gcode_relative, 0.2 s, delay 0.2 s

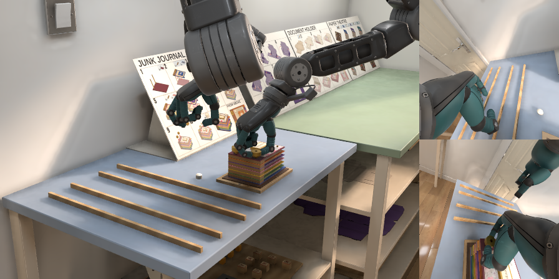R 110 -15 73, -1 0 -100, 25 97 0, 10, tips 18 28 106, 18 63 107, 7 44 67, -10 41 60. L 159 128 160, 1 0 -100, -50 -87 0, 21, tips 17 -21 106, 17 -72 108, 6 -44 74, -10 -40 66. Base. Camera -704 787 496, 74 -60 -32, -63 -78 0

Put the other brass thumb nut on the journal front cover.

T1 G91 G1 X0.0 Y0.0 Z0.0 A0.0 B0.0 C0.0 S8.4
T2 G91 G1 X0.0 Y0.0 Z0.0 A0.0 B0.0 C0.0 S70.8
T2 M100 (thumb) -0.8 23.0 8.6
T2 M100 (index) 2.8 -22.6 6.2
T2 M100 (middle) -0.2 -35.7 37.2
